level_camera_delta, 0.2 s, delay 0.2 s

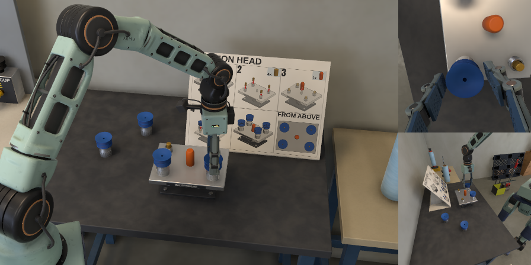R 39 966 1043, 0 100 -1, -6 1 100, 61. Base. Camera 1930, 0 64 77, 100 0 0

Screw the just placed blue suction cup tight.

R500500500500390502500 B500500500
